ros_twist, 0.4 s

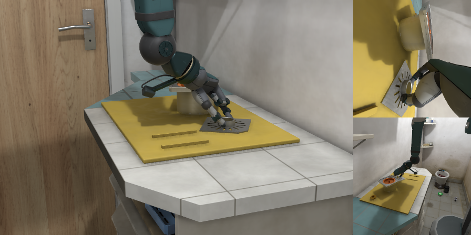R 608 146 878, 49 -33 -81, 59 81 2, 21, tips 16 20 124, 15 68 125, 7 45 63. Base. Camera 276 -839 1186, 21 94 -28, 98 -22 -1

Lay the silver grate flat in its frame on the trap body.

twist: {linear: {x: -0.001, y: 0.009, z: 0.109}, angular: {x: 0.01, y: 0.00, z: 0.01}}
gripper: {position: 0.006}
thumb: {thumb_x: 0.000, thumb_y: 0.000, thumb_z: 0.000}
index: {index_x: 0.000, index_y: 0.000, index_z: 0.000}
middle: {middle_x: 0.000, middle_y: 0.000, middle_z: 0.000}
cmd_vel: {linear: {x: 0.000, y: 0.000}, angular: {z: 0.000}}
